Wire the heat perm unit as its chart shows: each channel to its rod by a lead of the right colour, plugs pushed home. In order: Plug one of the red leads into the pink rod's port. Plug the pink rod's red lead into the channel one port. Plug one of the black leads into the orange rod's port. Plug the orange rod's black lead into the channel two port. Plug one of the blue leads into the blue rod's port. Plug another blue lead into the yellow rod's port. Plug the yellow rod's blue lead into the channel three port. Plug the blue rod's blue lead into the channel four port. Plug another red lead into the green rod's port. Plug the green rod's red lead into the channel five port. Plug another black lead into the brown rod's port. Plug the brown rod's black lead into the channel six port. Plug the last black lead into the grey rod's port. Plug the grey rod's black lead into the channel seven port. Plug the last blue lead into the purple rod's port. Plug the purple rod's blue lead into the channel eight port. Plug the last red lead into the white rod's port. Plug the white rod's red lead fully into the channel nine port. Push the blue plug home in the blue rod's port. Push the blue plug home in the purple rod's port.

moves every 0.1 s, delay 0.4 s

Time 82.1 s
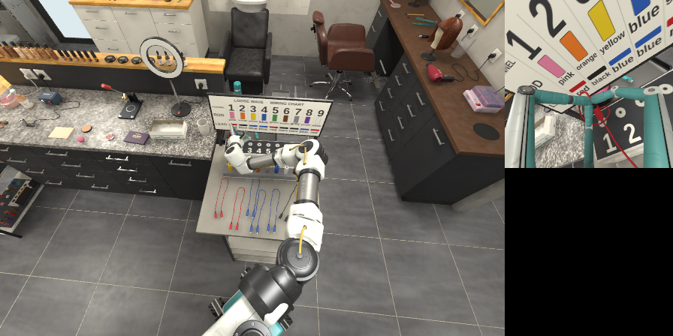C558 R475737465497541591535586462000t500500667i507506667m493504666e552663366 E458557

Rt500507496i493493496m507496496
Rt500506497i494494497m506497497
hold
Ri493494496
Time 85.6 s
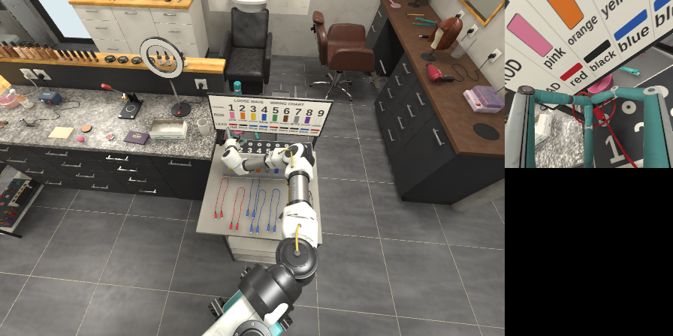C558 R469748469496541591536586463000t500500667i507506667m493504666e541671368 E458557

R498503501
R498502498500501501500
R496501495500501502500
R495500493500501503500t500508495i491493494m508496495
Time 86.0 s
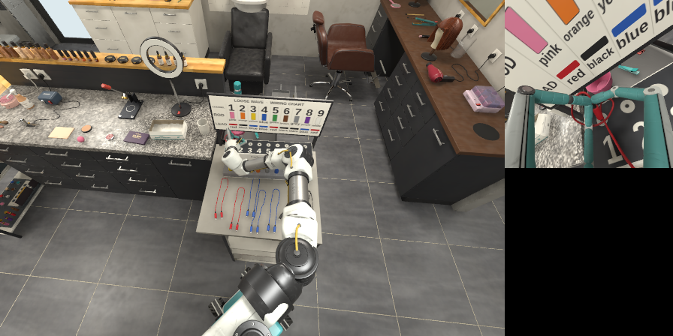C558 R469750470496541591536586463000t500500667i507506667m493504666e541672368 E458557

R495500492500501503500t500509494i490492493m510495494
R495499492500501504500t500511493i488491492m511494493
R495500492500501504500t500512492i486490491m512494492
R495500492500502503500t500513491i485489490m513493490
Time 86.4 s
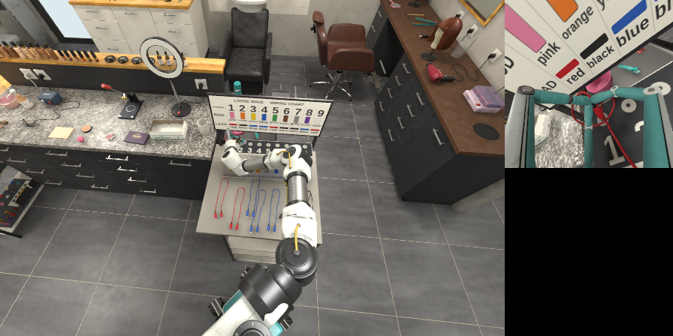C558 R468751470497541591534586463000t500500667i507506667m493504666e539672368 E458557

R495502493500502503500i484489490m514492490
R496505494
R498509496
R500513497t500514491
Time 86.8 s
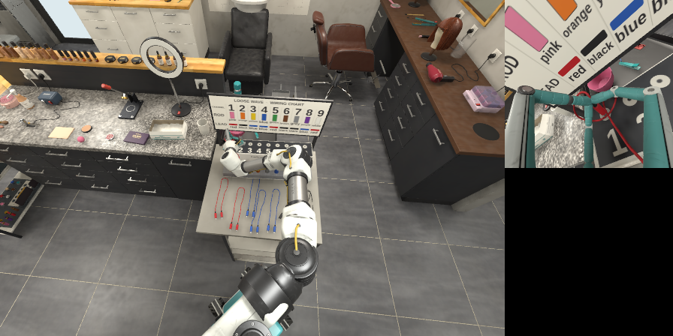C558 R467750468496541591530588462000t500500666i507506666m494503666e539673368 E458557

R500516498
R501517498
R501517497
R502516497
